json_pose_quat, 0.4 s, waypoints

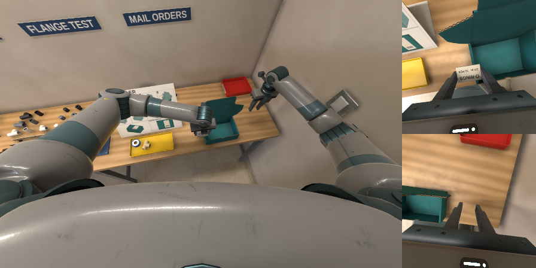R 647 -320 162, 10 2 -99, 22 -97 0, 40. L 501 1 104, 20 3 -98, 17 -99 0, 69. Base. Head 1 63. Camera 120 -1 832, 45 1 -89, 2 -100 0
{"right": {"position": [0.647, -0.320, 0.162], "rotation": [0.006, -0.992, -0.112, -0.051], "gripper": 0.040}, "left": {"position": [0.501, 0.001, 0.104], "rotation": [0.008, -0.991, -0.085, -0.103], "gripper": 0.069}, "base": [0.000, 0.000, 0.000], "head": [0.019, 1.095]}

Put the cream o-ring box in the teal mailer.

{"right": {"position": [0.647, -0.319, 0.162]}, "left": {"position": [0.523, -0.118, 0.104], "rotation": [0.006, -0.990, -0.096, -0.104], "gripper": 0.066}, "base": [0.000, 0.000, -0.001]}
